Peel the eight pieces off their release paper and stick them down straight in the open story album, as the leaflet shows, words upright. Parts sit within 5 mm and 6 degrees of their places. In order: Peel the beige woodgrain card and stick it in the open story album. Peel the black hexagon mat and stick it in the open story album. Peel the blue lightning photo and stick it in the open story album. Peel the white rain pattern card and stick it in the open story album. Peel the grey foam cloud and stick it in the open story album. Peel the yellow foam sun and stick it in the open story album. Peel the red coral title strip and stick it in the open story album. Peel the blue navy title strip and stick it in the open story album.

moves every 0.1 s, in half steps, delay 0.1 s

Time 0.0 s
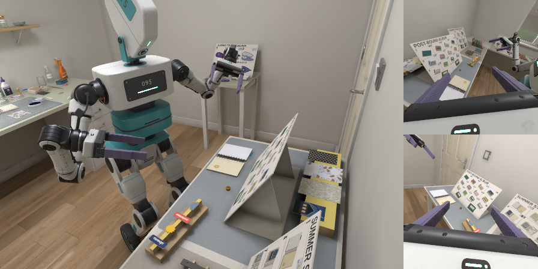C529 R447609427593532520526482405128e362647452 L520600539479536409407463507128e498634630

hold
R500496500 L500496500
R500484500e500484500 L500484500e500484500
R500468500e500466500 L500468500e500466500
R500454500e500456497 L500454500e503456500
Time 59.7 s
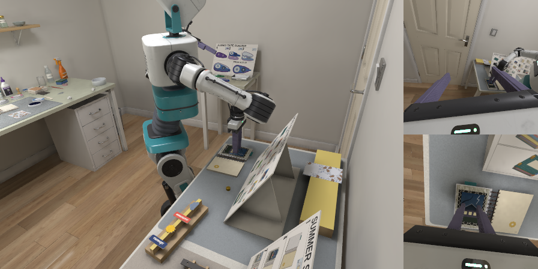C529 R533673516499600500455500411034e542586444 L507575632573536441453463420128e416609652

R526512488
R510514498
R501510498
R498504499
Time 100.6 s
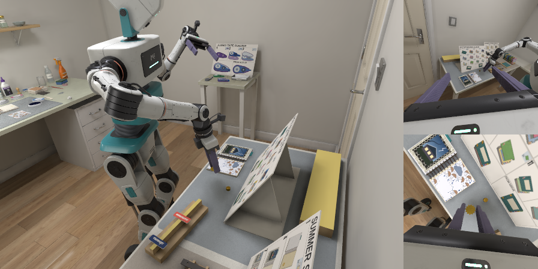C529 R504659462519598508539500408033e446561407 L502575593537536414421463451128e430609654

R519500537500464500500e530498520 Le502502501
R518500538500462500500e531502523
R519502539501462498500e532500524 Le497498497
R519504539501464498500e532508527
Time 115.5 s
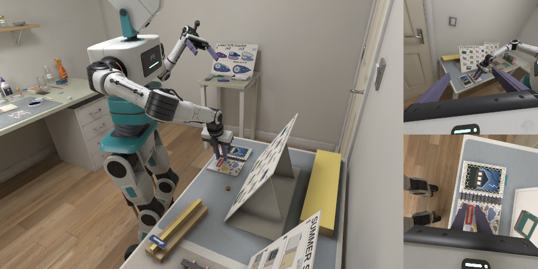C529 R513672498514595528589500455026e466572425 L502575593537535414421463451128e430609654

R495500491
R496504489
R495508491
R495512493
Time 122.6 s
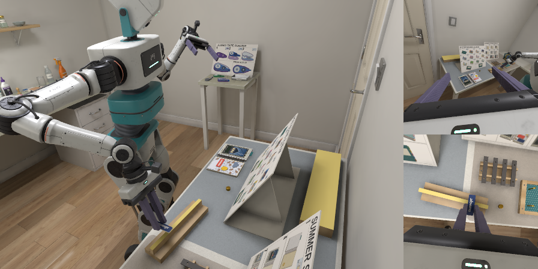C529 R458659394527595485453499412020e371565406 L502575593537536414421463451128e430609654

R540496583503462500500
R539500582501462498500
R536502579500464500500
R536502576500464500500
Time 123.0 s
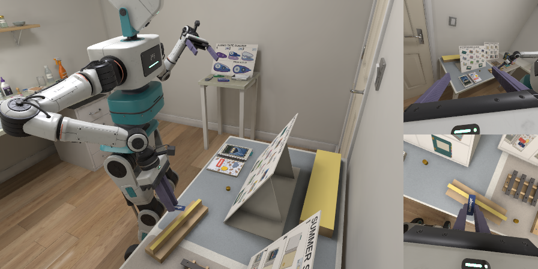C529 R467658411530595493480499402020e377565402 L502575593537536414421463451128e430609653

R536502576503462500500
R533500576503462500500
R533500576500464500500
R533502574500464500500
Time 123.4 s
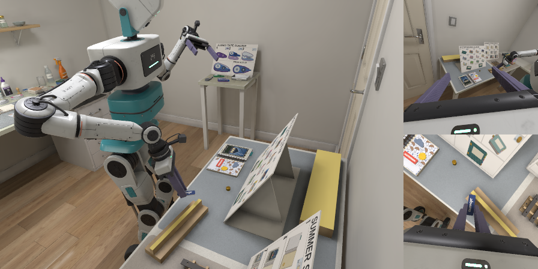C529 R475658428531595502508500400020e389564399 L502575593537536414421463451128e430609653

R533502574502464501500
R533500574503462500500
R533500574501462498500
R533500574500464500500e581494502
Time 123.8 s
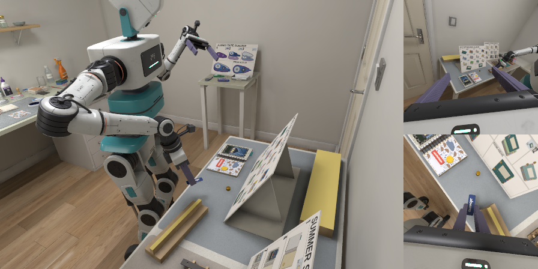C529 R482658444529595511536500407020e405564397 L502575593537536414421463451128e430609653

R533500574500464500500e585490508
R533500574500464500500e585490513
R531502575500464500500
R534502578501462498500
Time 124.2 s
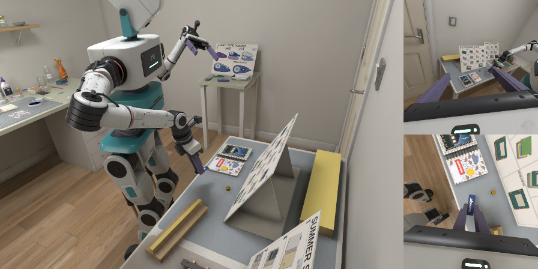C529 R489659461524595518560500420020e424562399 L502575593537536414421463451128e430609654

R535502581503462500500
R535502581502464501500
R535504581500464500500e584498543
R531508578501466498500e575500547
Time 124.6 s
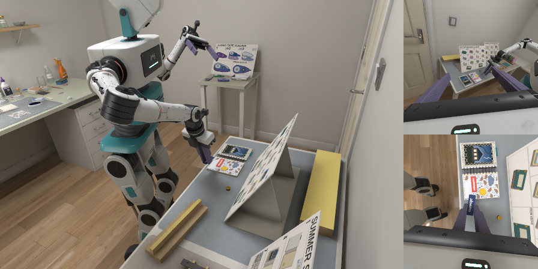C529 R497659478518595524580501440020e442563406 L502575593537536414421463451128e430609654

R526514560501474498500
R517518540501482498500
R509512518
R502504504500498500500
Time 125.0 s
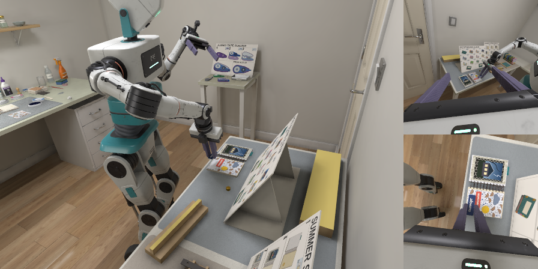C529 R502662490513595528589500455020e456564414 L502575593537536414421463451128e430609654

hold
hold
R501520498
R501540498
R500544500501500498500
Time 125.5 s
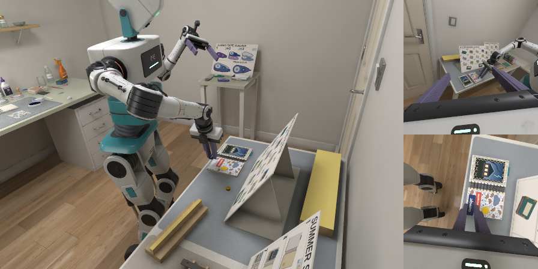C529 R502664490513595527589500455020e457565415 L502575593537535414421463451128e430609654

R500538500
R500528500
R501520498498502499510
R500512500500502500506
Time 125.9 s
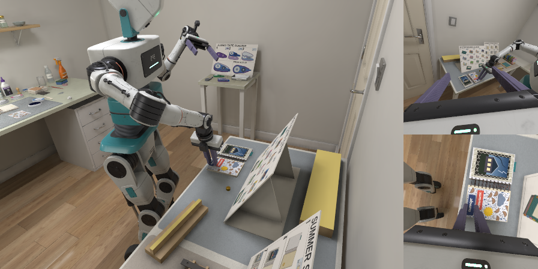C529 R502672490514595528589500455020e458570416 L502575593537536414421463451128e430609654

R500504500500500500500
hold
hold
hold
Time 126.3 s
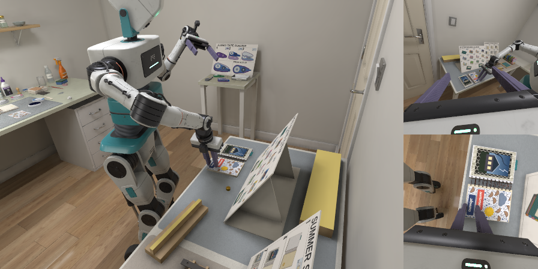C529 R502674490514595528589500455026e458571417 L502575593537536414421463451128e430609654

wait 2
R502492501
R502486504500500500474
R502488507
R504492508
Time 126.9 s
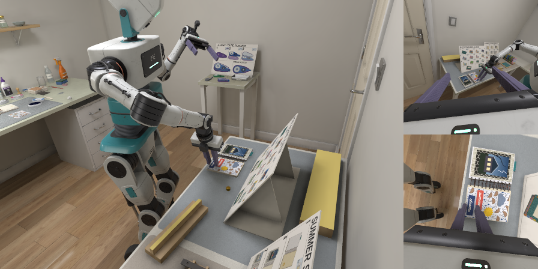C529 R502672490514595528589500455026e458570417 L502575593537536414421463451128e430609654

R505496509
R505500512
R504504514
R505508512500498500500
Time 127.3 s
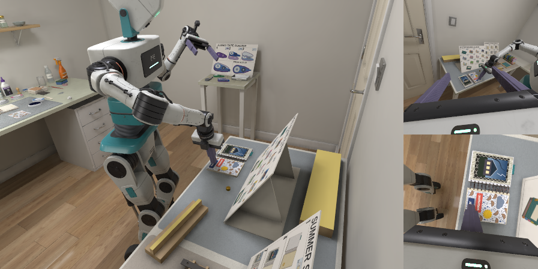C529 R503671492514595527589500455000e459570418 L502575593537536414421463451128e430609654

R505512507
R503514503
R500510500
R500506500
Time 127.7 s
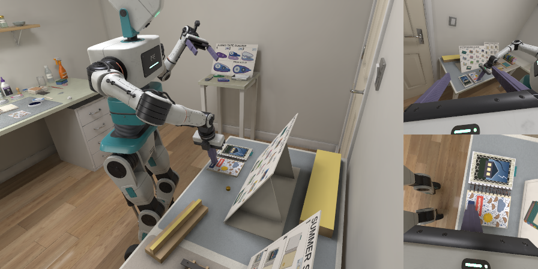C529 R504673494514595528590500456000e461572420 L502575593537536414421463451128e430609654

hold
hold
R496484499e498484496
R488460498500500500540e492470488
R473436495500500500540e478460474
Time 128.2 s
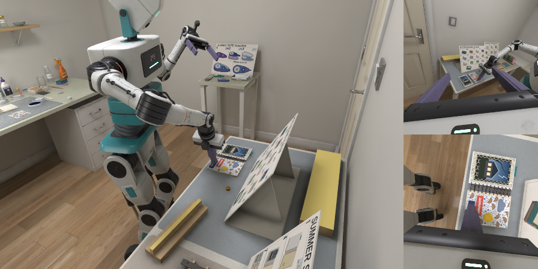C529 R504672494514595528590500456000e461571419 L502575593537535414421463451128e430609654

R454426490500500500540e466460466
R439422489500500500540e457458461
R429426488500500500540e449460461 Le498498499
R426432486500500500540
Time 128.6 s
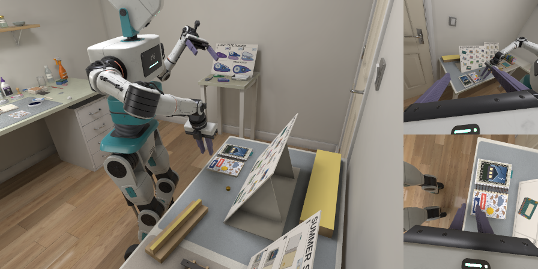C529 R494657492514595528589499455040e454562413 L502575593537535414421463451128e430609653

R428440487
R442452491
R458468494
R478484495
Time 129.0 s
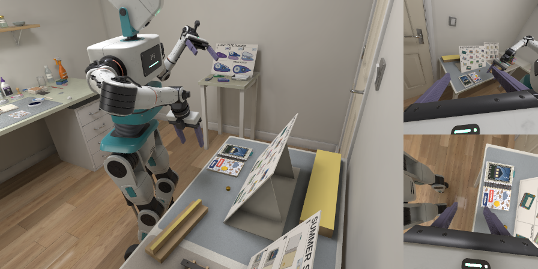C529 R480644490515595528589499455080e442556405 L502575593537535414421463451128e430609653

hold
hold
hold
R499500502
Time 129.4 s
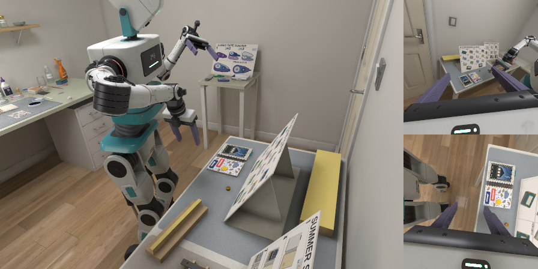C529 R477642489515595528589499455080e439555404 L502575593537535414421463451128e430609653

hold
hold
hold
hold
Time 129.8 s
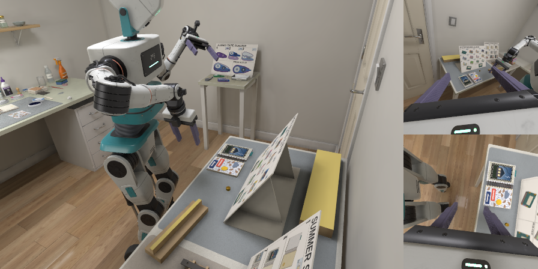C529 R477642489514595528589499455080e440555404 L502575593537536414421463451128e430609653

hold
hold
hold
hold
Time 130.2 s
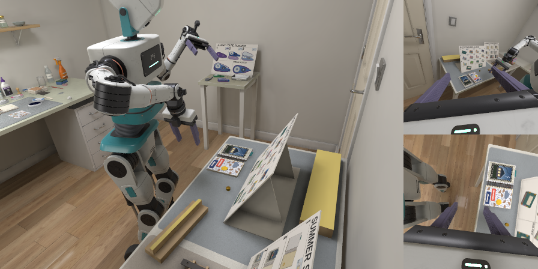C529 R477642489514595528589499455080e440555404 L502575593537536414421463451128e430609653

done
